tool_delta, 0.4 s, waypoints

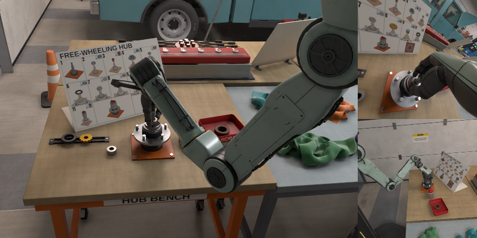R -49 647 956, 0 100 -1, 29 0 96, 30, tips 20 30 149, 31 79 150, 8 79 149, -13 51 67. Camera 774, 4 56 83, 100 -7 0

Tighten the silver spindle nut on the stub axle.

R499500500499500433510t500497499i500506500m500507501r500497511
